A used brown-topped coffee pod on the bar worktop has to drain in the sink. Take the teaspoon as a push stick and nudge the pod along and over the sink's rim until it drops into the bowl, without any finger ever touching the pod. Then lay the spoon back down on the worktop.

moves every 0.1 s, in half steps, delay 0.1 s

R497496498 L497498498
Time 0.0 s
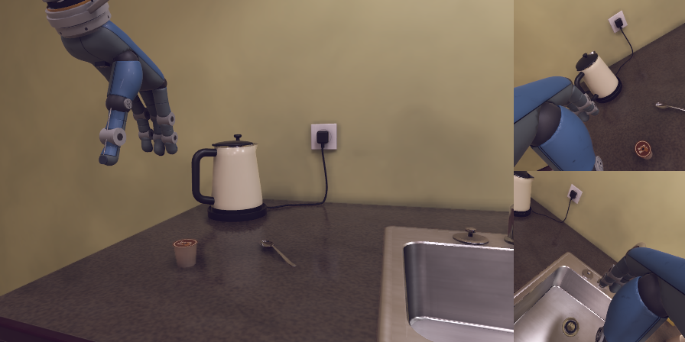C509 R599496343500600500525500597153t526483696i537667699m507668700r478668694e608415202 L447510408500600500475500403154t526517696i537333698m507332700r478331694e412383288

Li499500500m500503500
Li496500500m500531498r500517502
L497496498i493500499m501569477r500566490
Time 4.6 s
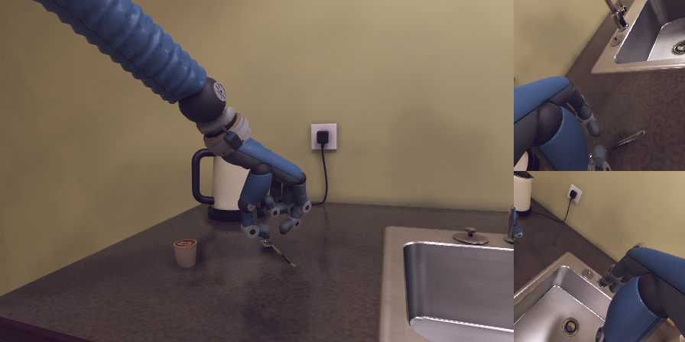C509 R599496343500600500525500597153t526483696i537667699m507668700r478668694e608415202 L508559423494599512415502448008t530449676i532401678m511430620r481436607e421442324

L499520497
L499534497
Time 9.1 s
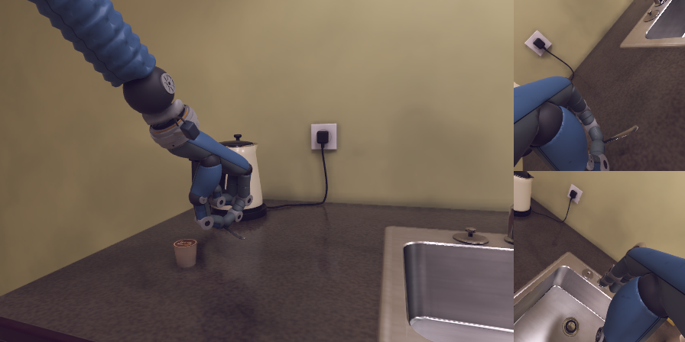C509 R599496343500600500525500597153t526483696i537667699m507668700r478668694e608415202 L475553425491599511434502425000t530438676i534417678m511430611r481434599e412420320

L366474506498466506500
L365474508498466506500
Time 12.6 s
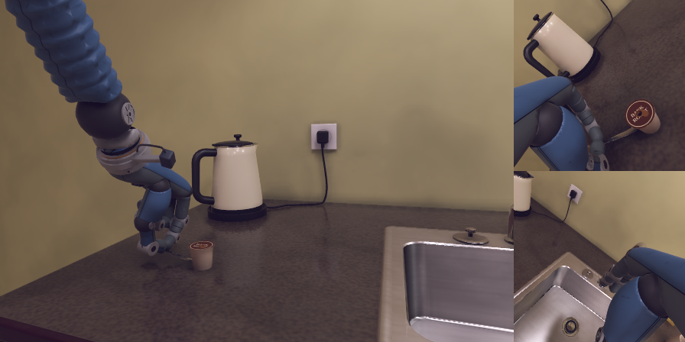C509 R599496343500600500525500597153t526483696i537667699m507668700r478668694e608415202 L451564419484599506468500405000t530438676i534417678m511430611r481434599e431420309

L515496488
hold
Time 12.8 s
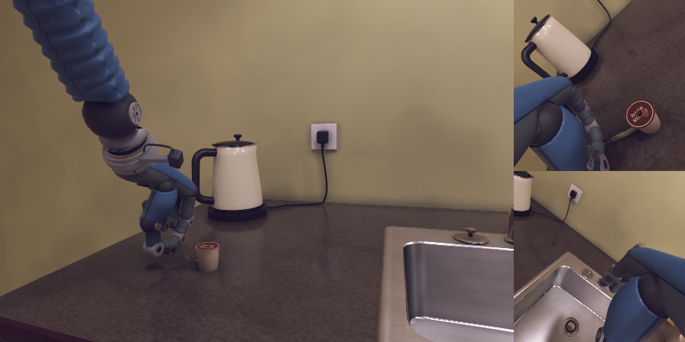C509 R599496343500600500525500597153t526483696i537667699m507668700r478668694e608415202 L453564418484599505469500405000t530438676i534417678m511430611r481434599e433420308

L499496497
hold
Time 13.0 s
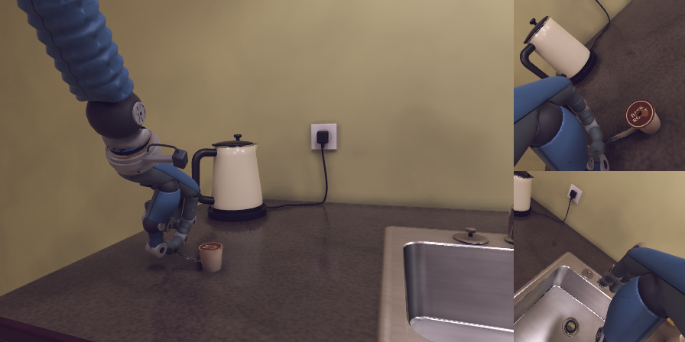C509 R599496343500600500525500597153t526483696i537667699m507668700r478668694e608415202 L454564417484599505469500405000t530438676i534417678m511430611r481434599e434420307

Li500502499
hold
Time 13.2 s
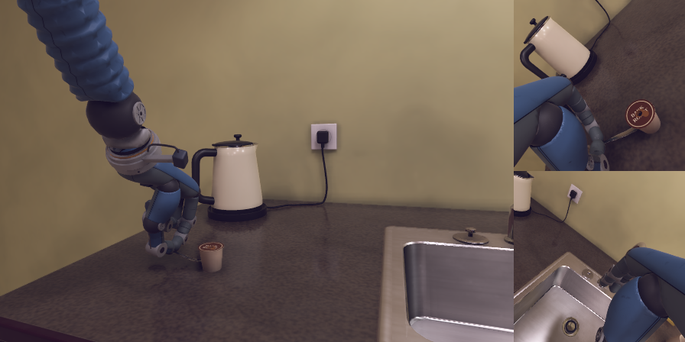C509 R599496343500600500525500597153t526483696i537667699m507668700r478668694e608415202 L454564417484599505469500405000t530438676i534417678m511430611r481434599e433420308

L502498497
L511498495
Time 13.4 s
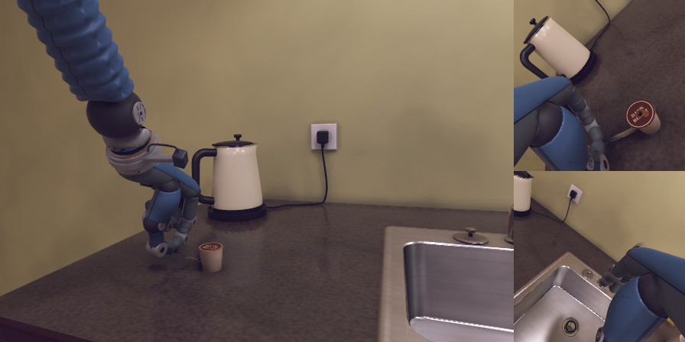C509 R599496343500600500525500597153t526483696i537667699m507668700r478668694e608415202 L454564417484599505469500405000t530437676i534417678m511430611r481434599e433420308

L519498493e513522502
L523496491e511518502
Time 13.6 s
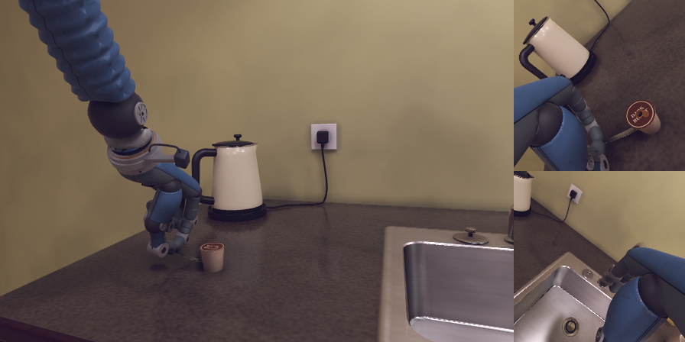C509 R599496343500600500525500597153t526483696i537667699m507668700r478668694e608415202 L456565417484599505469500405000t530437676i534417678m511430611r481434599e434421307

L523496487e507516504
L524496485e506512502
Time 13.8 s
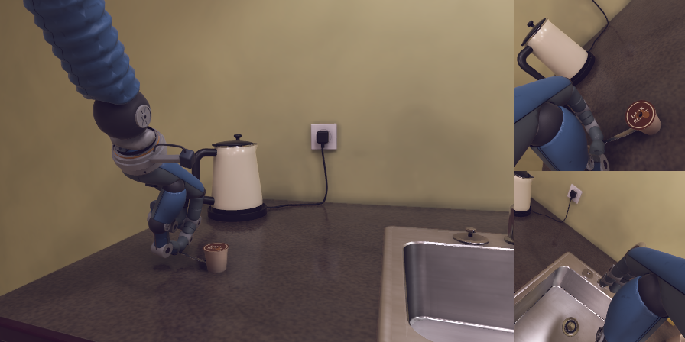C509 R599496343500600500525500597153t526483696i537667699m507668700r478668694e608415202 L457565417484599505469500405000t530437676i534417678m511430611r481434599e435421307

L527496485e504514505
L531496482e500512507
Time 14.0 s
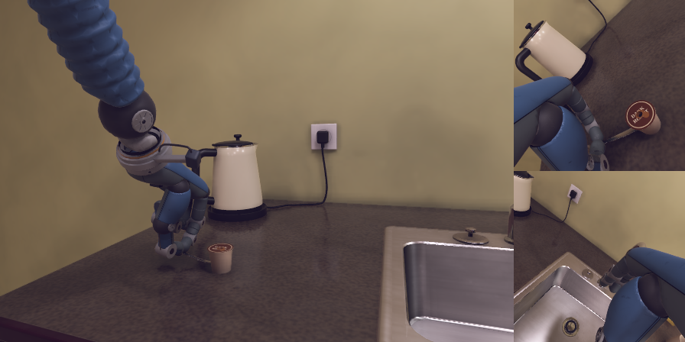C509 R599496343500600500525500597153t526483696i537667699m507668700r478668694e608415202 L460565415484599505469500405000t530437676i534417678m511430611r481434599e436421306

L537496481e497510508
L542496477e496510509
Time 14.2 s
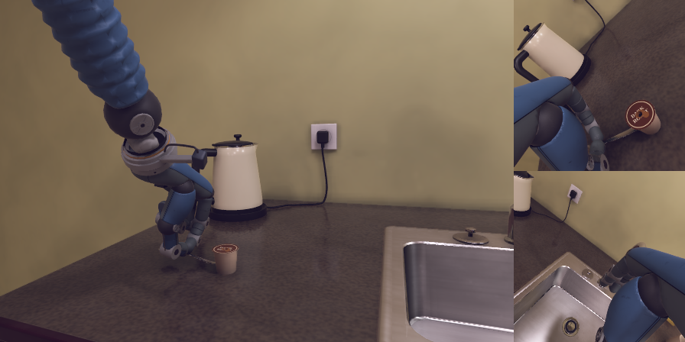C509 R599496343500600500525500597153t526483696i537667699m507668700r478668694e608415202 L462565414484599505469500405000t530437676i534417678m511430611r481434599e436421306

L544496477e496510509
L547496474e495510511
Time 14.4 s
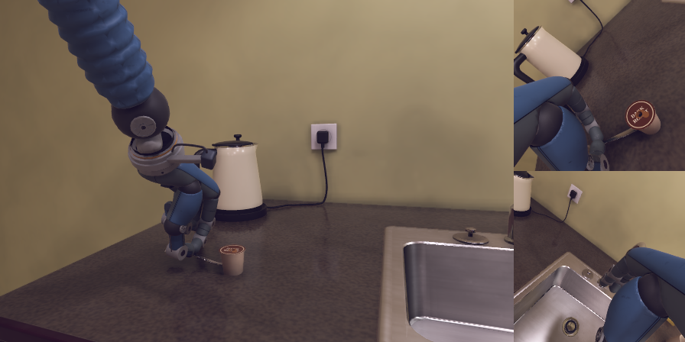C509 R599496343500600500525500597153t526483696i537667699m507668700r478668694e608415202 L467564412484599505469500405000t530437676i534417678m511430611r481434599e437420305

L546496475e494512513
L540496476e490510515
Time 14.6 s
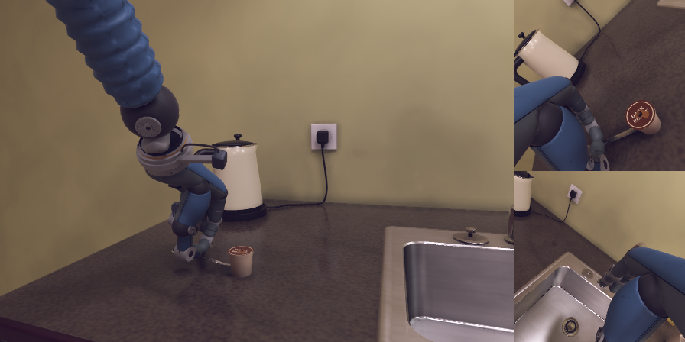C509 R599496343500600500525500597153t526483696i537667699m507668700r478668694e608415202 L470564411484599506469500405000t530437676i534417678m511430611r481434599e437420304

L529498481e488512518
L516498487499498497500
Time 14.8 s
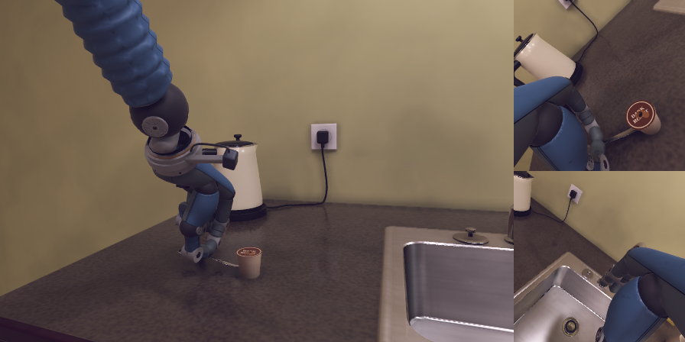C509 R599496343500600500525500597153t526483696i537667699m507668700r478668694e608415202 L474564409484599506469500405000t530437676i534417678m511430611r481434599e438420304

hold
hold
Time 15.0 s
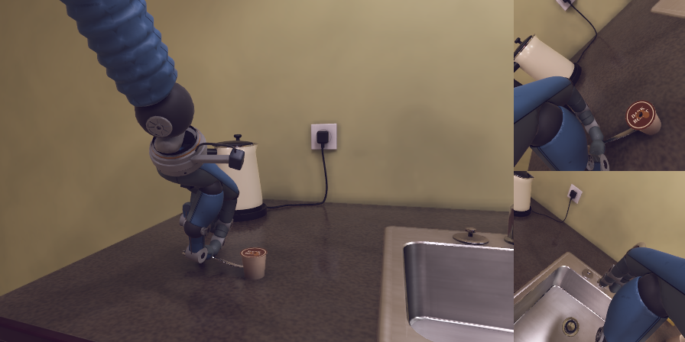C509 R599496343500600500525500597153t526483696i537667699m507668700r478668694e608415202 L475564408484599506470500405000t530437676i534417678m511430611r481434599e438420303

hold
hold
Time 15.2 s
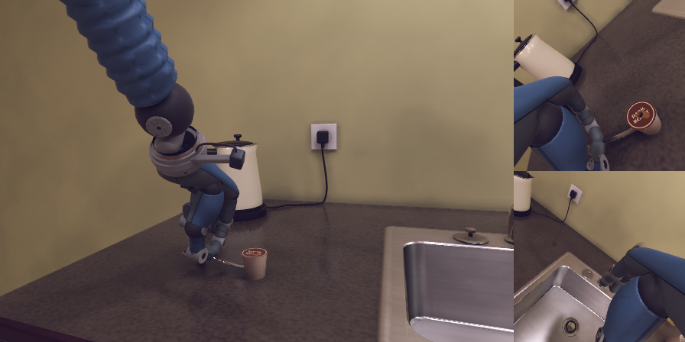C509 R599496343500600500525500597153t526483696i537667699m507668700r478668694e608415202 L475564408485599505470500405000t530437676i534417678m511430611r481434599e438420304

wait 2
L498498496
L498500496
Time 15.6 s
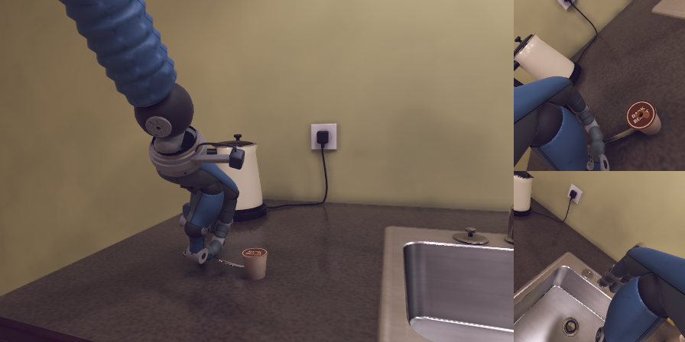C509 R599496343500600500525500597153t526483696i537667699m507668700r478668694e608415202 L475564408485599505470500405000t530437676i534417678m511430611r481434599e438420304

hold
hold
hold
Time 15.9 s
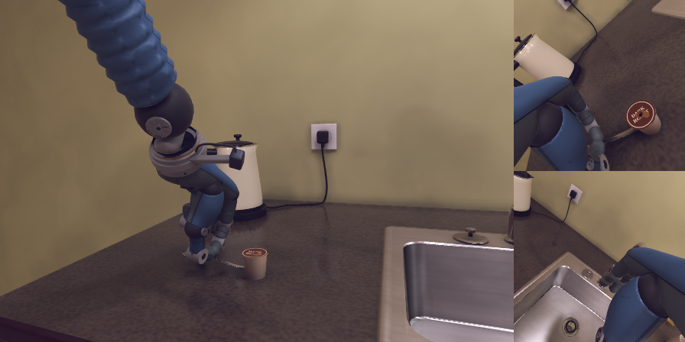C509 R599496343500600500525500597153t526483696i537667699m507668700r478668694e608415202 L475565408485599505470500405000t530437676i534417678m511430611r481434599e438420304

L506496494501502503500
L517494492e489514517
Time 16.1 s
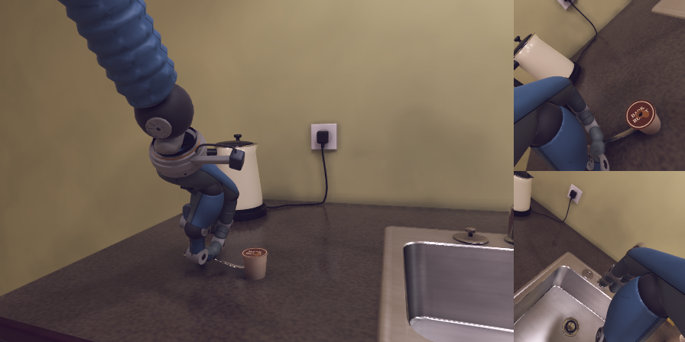C509 R599496343500600500525500597153t526483696i537667699m507668700r478668694e608415202 L475565408485599505470500405000t530437676i534417678m511430611r481434599e438420304

L532494485501502503500e489516519
L541496479e490516518
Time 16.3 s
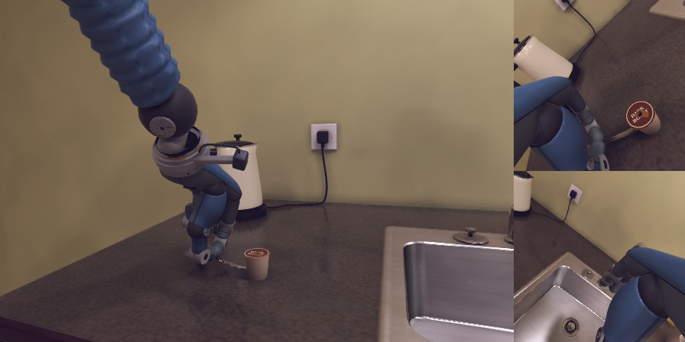C509 R599496343500600500525500597153t526483696i537667699m507668700r478668694e608415202 L477564407483598505469500405000t530437676i534417678m511430611r481434599e438420304

L546496475e493518517
L547496474e493520517
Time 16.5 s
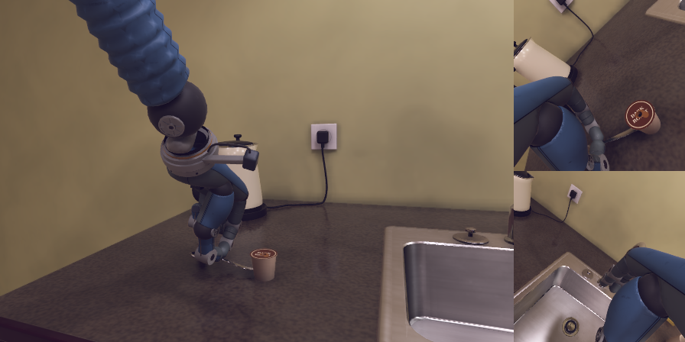C509 R599496343500600500525500597153t526483696i537667699m507668700r478668694e608415202 L481564405483598505469500405000t530437676i534417678m511430611r481434599e438420304

L548496472e493520517
L546498471e492522519
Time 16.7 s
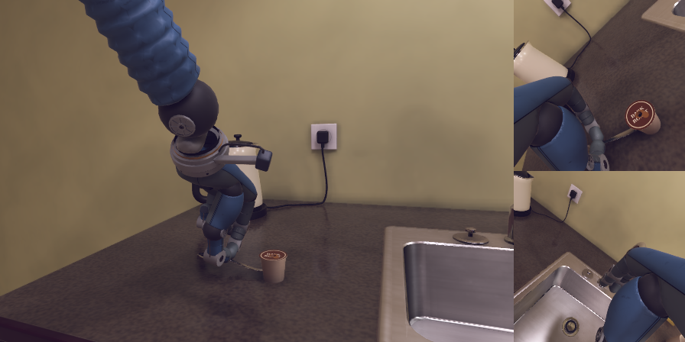C509 R599496343500600500525500597153t526483696i537667699m507668700r478668694e608415202 L485564403483598506469500405000t530437676i534417678m511430611r481434599e438421304

L548498472e494524520
L547498474e495524518
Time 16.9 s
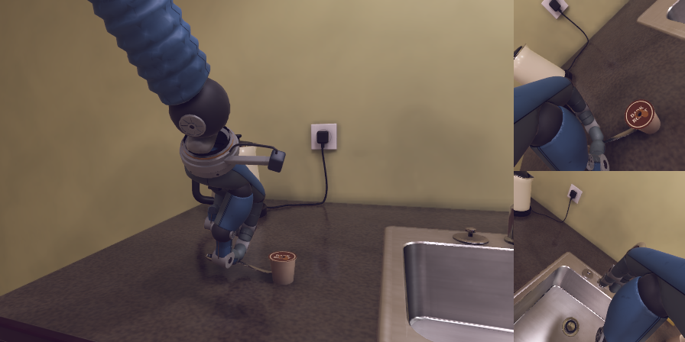C509 R599496343500600500525500597153t526483696i537667699m507668700r478668694e608415202 L488564402483598506469500405000t530437676i534417678m511430611r481434599e438421304

L539496478e495526521
L529496481e495524518
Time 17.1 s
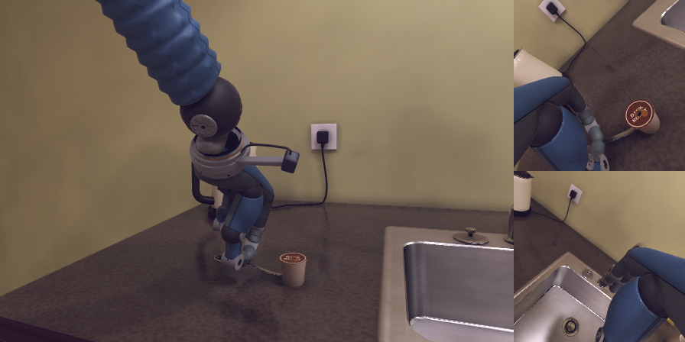C509 R599496343500600500525500597153t526483696i537667699m507668700r478668694e608415202 L492564400483598506469500405000t530437676i534417678m511430611r481434599e439422304

L519496486e492522519
Le493520517
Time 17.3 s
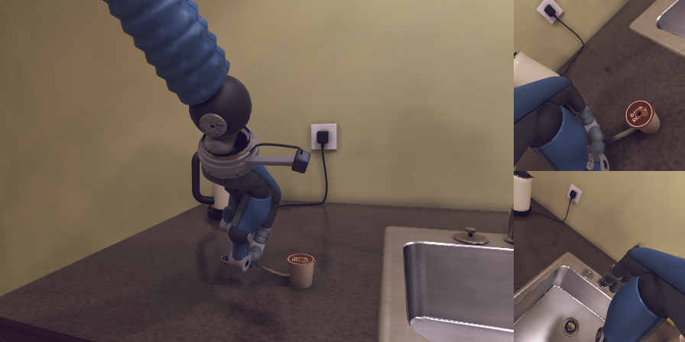C509 R599496343500600500525500597153t526483696i537667699m507668700r478668694e608415202 L495564398483598506469500405000t530437676i534417678m511430611r481434599e439422304

L501496496499500497500
hold
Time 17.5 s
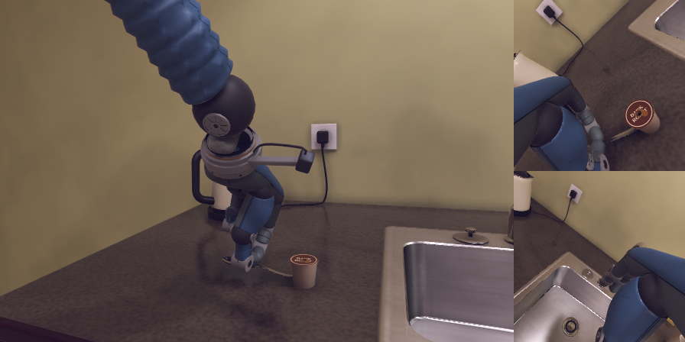C509 R599496343500600500525500597153t526483696i537667699m507668700r478668694e608415202 L496564398483598506469500405000t530437676i534417678m511430611r481434599e439422304

hold
hold
